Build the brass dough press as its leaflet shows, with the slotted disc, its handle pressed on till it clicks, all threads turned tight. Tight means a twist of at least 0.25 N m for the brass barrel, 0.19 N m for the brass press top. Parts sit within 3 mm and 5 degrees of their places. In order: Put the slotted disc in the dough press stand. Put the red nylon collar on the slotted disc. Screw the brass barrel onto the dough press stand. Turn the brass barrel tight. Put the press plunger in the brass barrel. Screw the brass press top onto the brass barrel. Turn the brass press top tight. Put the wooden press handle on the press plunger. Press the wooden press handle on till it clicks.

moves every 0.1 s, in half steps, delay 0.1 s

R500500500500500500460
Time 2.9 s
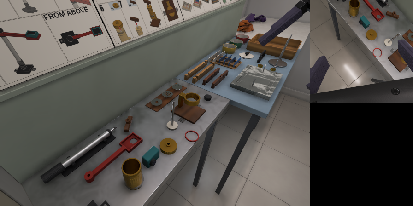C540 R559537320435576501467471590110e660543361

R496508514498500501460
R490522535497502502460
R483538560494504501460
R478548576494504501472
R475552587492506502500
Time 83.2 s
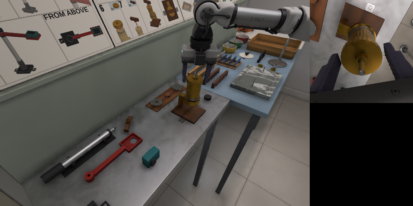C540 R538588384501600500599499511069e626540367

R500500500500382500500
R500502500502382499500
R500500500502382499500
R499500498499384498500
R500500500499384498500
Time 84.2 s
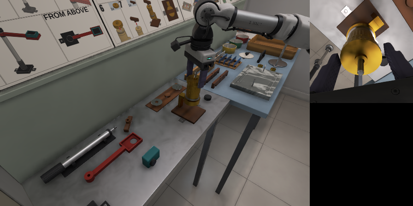C540 R538588384500600500444500583069e626546369

R500500500502384499500e501488497
R500500500502384499500
R500500500500382500500
R500502500499382498500
R500500500501382497500e503488496
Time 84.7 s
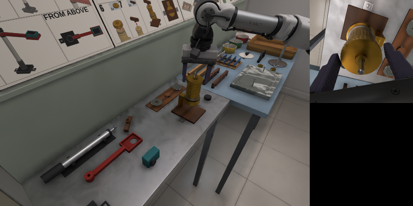C540 R538588384500600500400500496069e625547369

R500498500502382499500
R501498502500384500500
R500502500500384500500
R500502500500408500500
R500500500500450500500
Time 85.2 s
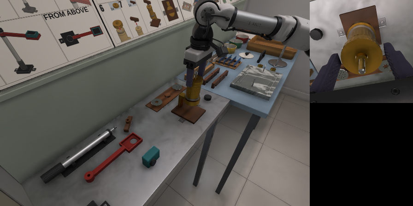C540 R538588384500600500451500413069e625548369

hold
R500500500
hold
R500500500502500499483
R500500500
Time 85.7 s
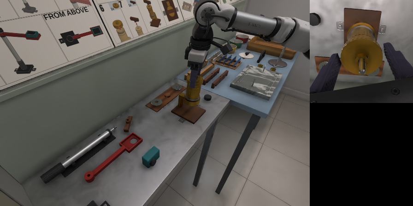C540 R538588384500600500462500408069e625548369

R500500500500500500500
hold
hold
hold
R500500500500508500500
R500500500500546500500
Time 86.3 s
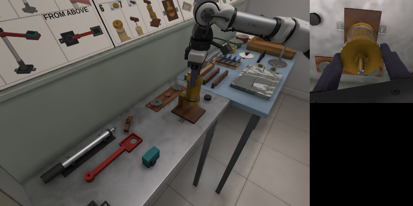C540 R538588384501600500461500408059e625548369

R500500500498588501500
R500500500498612501500e506478494
R500500500498616501500
R500500500498616501500
R500500500501616502500
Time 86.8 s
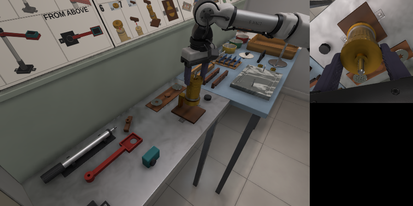C540 R538588384501600500404501473059e625543368

R500500500501618502500
R500500500501618502500
R500500500499618503500
R498500501499616503500
R498500501501616502500
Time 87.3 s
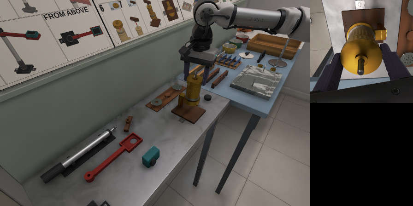C540 R538588384501600499427501568059e626538367

R498500501501618502500
R498500501501618502500e502486495
R498500501501618502500e502498499
R498498501503616501500
R498498501503616501500e500498500
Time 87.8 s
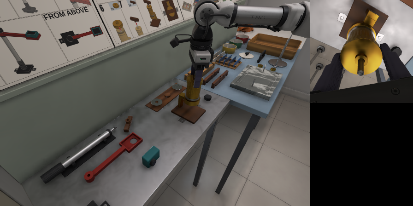C540 R538588384501600499520501598059e626535365

R498500501501618502500e501504502
R498500501501618502504
R498500501500618500500e500500500
R498500501500618500500e499506503
R498498501500618500500
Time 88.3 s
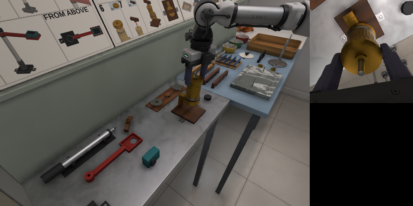C540 R538588384501600499594500534059e626535366

R498500501500616500500e499498498
R498500501501616502500e500500500
R499500503501618502500
R499500503500618500500e501506502
R499500503501618502500e499506503
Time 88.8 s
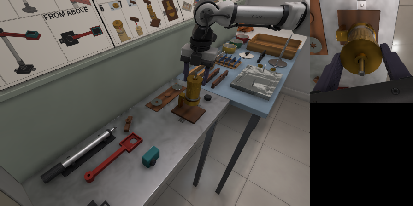C540 R538588384501600499578499438059e626534365

R498498501501618502500
R498498501501610502500
R498498501501572502500
hold
hold
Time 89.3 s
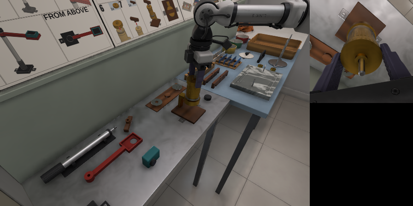C540 R538588384501600499517499401059e626532364

hold
R499498503500500500510
hold
hold
R500500500
R501500497500474500500
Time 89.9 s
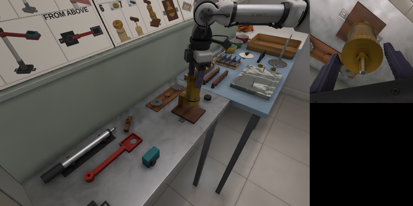C540 R538588384501600499517499401069e626531364

R502500499500432500500
R500502500502398499500e501528511
R500502500500384500500
R500502500500382500500
R500500500500382500500
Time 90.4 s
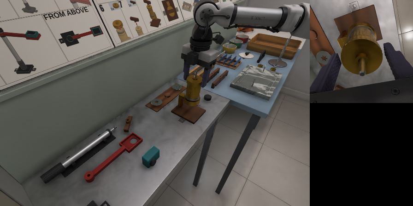C540 R538588384501600499583499444069e626537367

R500500500502382499500
R500500500502382499500
R500500500500382500500
R500500500500382500500
R500500500500382500500
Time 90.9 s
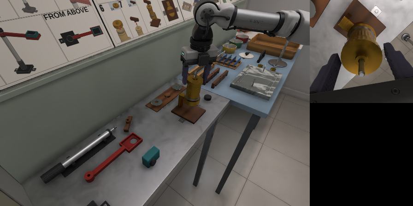C540 R538588384500600500591500542069e626542368

R500500500500384500500
R500500500500384500500
R500500500502382499500
R500500500502382499500e497494499
R500502500502382499500
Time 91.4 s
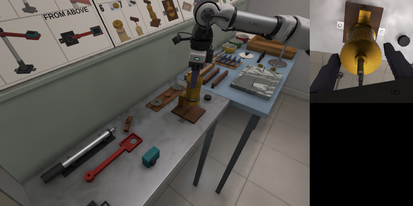C540 R538588384501600500511500599069e625546369

R500500500500384500500
R500500500499382498500
R500500500500382500500e497494499
R500500500500382500500e503486496
R502498499500384500500
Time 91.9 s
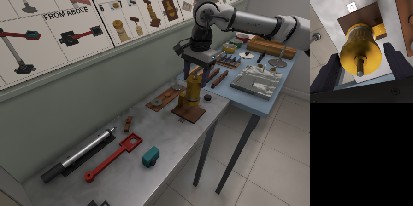C540 R538588384500600500421500561069e626545369

R500500500500382500500
R500502500500382500500e497504502
R500502500502382499500e501488497
R500498500502382499500
R500498500500382500500
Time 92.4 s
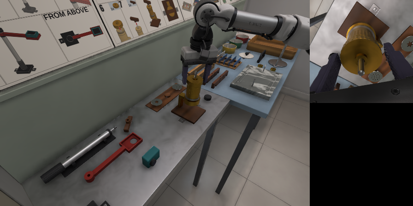C540 R538588384500600500407500464069e626545369

R500500500499384498500
R500502500499384498500
R500500500502406499500
R500500500500450500500
hold
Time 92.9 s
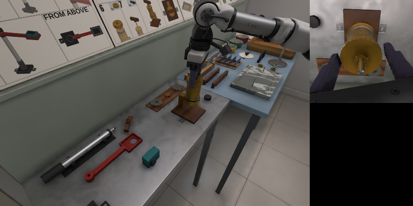C540 R538588384501600500463500407069e625548370

R500500500500500500500
hold
R500500500500500500483
hold
hold
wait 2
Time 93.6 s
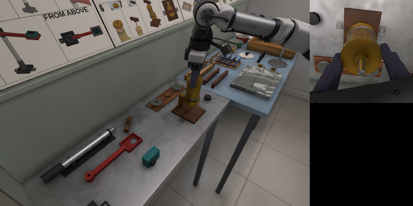C540 R538588384501600500464500407058e625549370

hold
R501500502500508500500
R500500500500546500500
R500500500500588500500
R500500500500612500500
R500500500500616500500
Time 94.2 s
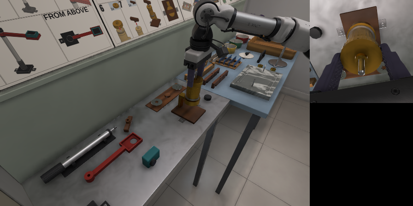C540 R538588384501600500423500436058e625547369

R500500500500618500500
R500500500500618500500
R500500500501618502500
R500500500501618502500
R500500500501618502504
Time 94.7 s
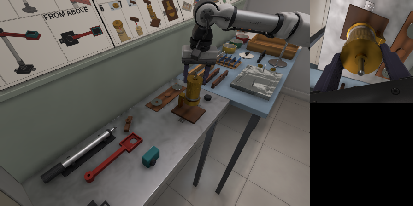C540 R538588384501600500405501532058e626542368

R500500500501618502500
R498500501501616502500
R498500501501616502500
R498500501501618502500
R498500501501618502500
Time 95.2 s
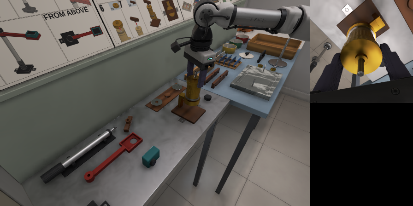C540 R538589384501600499478501598058e626537366

R498500501501618502500e503490496
R498500501501618502500
R498500501501618502500e503490496
R498500501501618502500e501504502
R498500501501618502500
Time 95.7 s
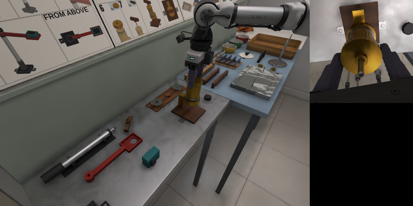C540 R538589384501600499572500569058e626534365

R498500501500616500500e500500500
R498500501500616500500e499508503
R499500503500618500500
R499500503501618502500e499494498
R499500503501618502500e501504502
